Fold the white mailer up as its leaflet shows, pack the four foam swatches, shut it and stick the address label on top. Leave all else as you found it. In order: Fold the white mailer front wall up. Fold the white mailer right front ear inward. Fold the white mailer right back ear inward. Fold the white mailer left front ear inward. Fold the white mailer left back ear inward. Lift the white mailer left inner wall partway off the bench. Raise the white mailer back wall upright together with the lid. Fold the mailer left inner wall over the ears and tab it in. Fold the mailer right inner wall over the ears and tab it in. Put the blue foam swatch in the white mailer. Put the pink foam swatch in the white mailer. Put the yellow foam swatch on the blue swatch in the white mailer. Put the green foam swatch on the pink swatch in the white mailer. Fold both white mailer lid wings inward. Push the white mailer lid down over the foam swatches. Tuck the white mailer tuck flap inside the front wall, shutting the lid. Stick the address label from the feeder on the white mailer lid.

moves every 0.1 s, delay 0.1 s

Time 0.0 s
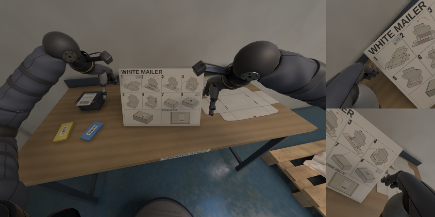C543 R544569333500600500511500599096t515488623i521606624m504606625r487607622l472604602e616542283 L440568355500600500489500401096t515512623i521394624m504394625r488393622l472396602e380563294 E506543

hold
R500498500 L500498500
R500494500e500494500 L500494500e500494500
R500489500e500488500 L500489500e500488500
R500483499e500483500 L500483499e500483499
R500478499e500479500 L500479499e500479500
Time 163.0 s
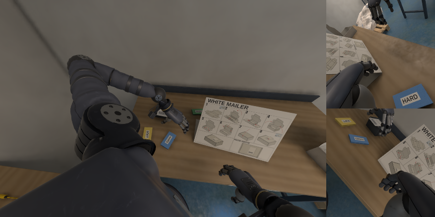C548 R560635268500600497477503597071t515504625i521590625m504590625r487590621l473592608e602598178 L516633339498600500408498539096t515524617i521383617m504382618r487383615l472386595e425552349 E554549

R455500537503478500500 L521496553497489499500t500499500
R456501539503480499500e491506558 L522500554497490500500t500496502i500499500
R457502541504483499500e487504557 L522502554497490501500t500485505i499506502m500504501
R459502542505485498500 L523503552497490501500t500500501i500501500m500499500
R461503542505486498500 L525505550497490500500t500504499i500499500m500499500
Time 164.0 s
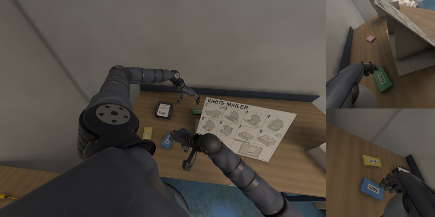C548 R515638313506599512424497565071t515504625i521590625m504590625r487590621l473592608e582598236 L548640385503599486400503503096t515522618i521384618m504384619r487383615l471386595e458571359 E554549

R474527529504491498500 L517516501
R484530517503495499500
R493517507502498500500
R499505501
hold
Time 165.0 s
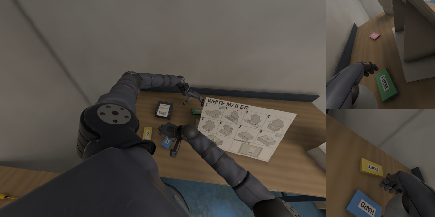C548 R506648325506598517417496555071t515504625i521590625m504590625r487590621l473592608e573600243 L555646386506599486400506499096t515522618i521384618m504384619r487383615l471386595e463574359 E554549

hold
hold
L518513500t497502499i500498499m500498499r500499499l500499499
R500503500t500501500i500499500l500499500 L535525500
R502518500m500499500 L539529499500499501500
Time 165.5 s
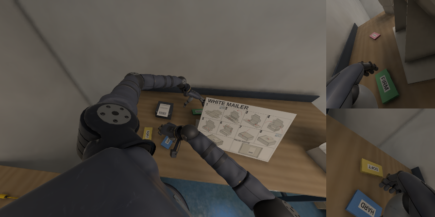C548 R506648325506598517417496555071t515504625i521590625m504590625r487590621l473592608e573600243 L560649386506599486400506499096t513523617i521383618m504383619r487382615l472386595e466576359 E554549

R504533499499500501500 L531525500t502499500i500501500m500501500r500501501l501500500
R502531499 L519520499m500502501l500500499
R499521499e491512495 L509516499m500501501
R499516500l499504499e489514493 L503516500
R500515500e490511494 L501516500
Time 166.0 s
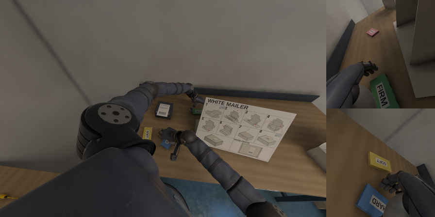C548 R506662325505599516417495555069t515505624i521589625m504589625r487590621l473588609e568607240 L571662386505599486400505498096t515523617i521384618m504383619r487383615l473388597e484586354 E554549

R501509500e495505498 L501510500
hold
L500500500
Rt500504500i500496500m500496500r500496500l500496501 Lt500497502i500503502m500505503r500504503l499508506
Rt500507500i500494500m500493500r500493500l500492501 Lt500496503i500503503l499510507
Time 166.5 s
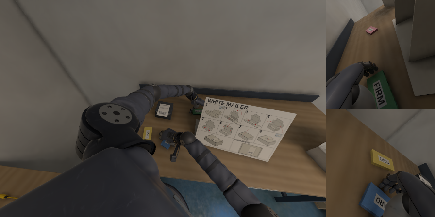C548 R506664325506598516417496555068t515505624i521588625m504588625r487589621l473590609e567608239 L571665386505599486400505498096t515522617i521384618m504384620r487384616l472390599e486587353 E554549

Rt500505500i500498500m500499500l500495500 Li500504502m500506503r500505503
Rt500506500i500499500m501500500r500495500l500496500 Lt501497501i500505503m500505503r500506503l500504502
R500502500t500506500i500499500m501500500r500496500l500498500 Lt501493503i500506503m500505502r500506503l500504502
Ri500498500m500499500 Lt500494503m500505502r500505502l500502501
Rr500498500 Li500505502m500505501r500505501l500498499
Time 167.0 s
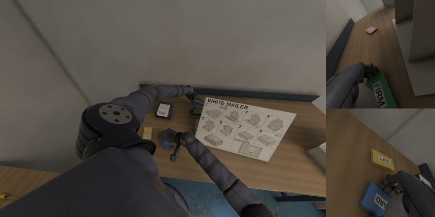C548 R506664325506598516417496555062t515508624i521584625m505585625r487581621l473583609e567608239 L571665386505599486400505498096t515516621i521391622m504392624r487392621l472401605e485587353 E554549

Rt501506500i500498500m500499500r500498500l500498500 Lt500501499i500504502m500499500r500499500
Rm500498500 Lt500498500i500500501m500499500r500502501
Lt500492503m501500500
Rt501506500i500499500m500498500 Li500501500m500501500r501500500
Ri500498500 Lr500501500
